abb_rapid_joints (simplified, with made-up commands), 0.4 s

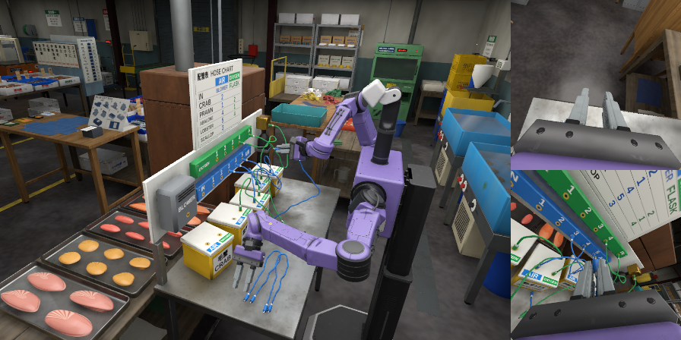R joints 157 -4 68 107 52 107 18, 459 32 433, 90 -33 -29, 11 -48 87, 11. L joints 113 93 60 115 -87 -124 -25, 404 568 156, 0 64 -77, 100 0 0, 28. Torso joints 795. Base. Camera 103 1255 929, 32 -84 -43, -93 -37 3
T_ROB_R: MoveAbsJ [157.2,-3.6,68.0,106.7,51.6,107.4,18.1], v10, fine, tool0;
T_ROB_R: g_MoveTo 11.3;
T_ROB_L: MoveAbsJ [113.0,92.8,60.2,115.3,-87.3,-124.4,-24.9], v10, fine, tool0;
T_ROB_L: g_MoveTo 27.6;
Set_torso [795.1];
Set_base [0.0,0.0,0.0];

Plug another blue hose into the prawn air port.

T_ROB_R: MoveAbsJ [156.5,-4.1,77.1,95.8,53.3,97.5,-23.4], v300, fine, tool0;
T_ROB_R: g_MoveTo 0.4;
T_ROB_L: MoveAbsJ [113.0,92.9,60.2,115.4,-87.4,-124.3,-25.0], v10, fine, tool0;
Set_base [0.1,0.0,0.0];
